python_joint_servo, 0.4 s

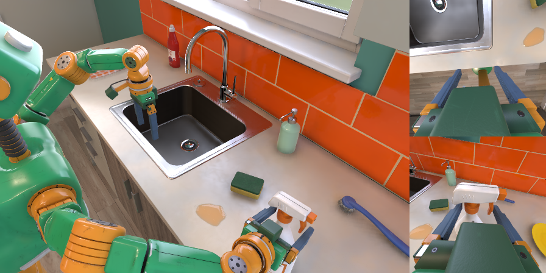R joints -7 129 -36 78 -135 -42 -102, 460 -447 210, 90 16 -40, 19 -98 2, 74. L joints 126 8 -101 63 125 -101 55, 378 37 192, 0 0 -100, 0 -100 0, 80. Torso joints 800. Camera 109 -619 744, 45 61 -65, 80 -60 -1
right.servo_j([-0.124, 2.254, -0.633, 1.358, -2.360, -0.727, -1.786])
right.gripper.move(0.074)
left.servo_j([2.207, 0.136, -1.770, 1.105, 2.180, -1.763, 0.967])
left.gripper.move(0.080)
torso.move(0.800)

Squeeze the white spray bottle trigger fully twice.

right.servo_j([-0.113, 2.258, -0.636, 1.378, -2.358, -0.715, -1.793])
right.gripper.move(0.046)
